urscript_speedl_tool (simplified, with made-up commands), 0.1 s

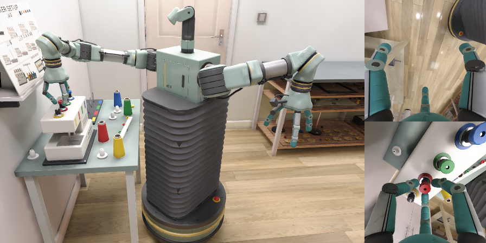R -502 444 1018, 0 100 0, 95 0 30, 30, tips 0 -23 146, 20 12 147, -20 11 147. L 380 421 768, 0 100 0, -75 0 66, 142, tips 0 82 147, 71 -41 147, -71 -41 147. Base. Camera 698, 2 46 89, 100 -3 0

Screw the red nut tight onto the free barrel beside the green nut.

right: speedl(in_tool([0.003, 0.002, -0.006, 0.01, -0.03, 0.03]), a=5)
right: rq_move(203)
right: set_thumb([0.000, 0.025, 0.000])
right: set_index([-0.025, -0.016, -0.005])
right: set_middle([0.026, -0.015, -0.005])
left: speedl(in_tool([0.000, 0.000, 0.000, 0.00, 0.00, 0.00]), a=5)
left: rq_move(0)
left: set_thumb([0.000, 0.000, 0.000])
left: set_index([0.000, 0.000, 0.000])
left: set_middle([0.000, 0.000, 0.000])
set_base([0.000, 0.000, 0.00])
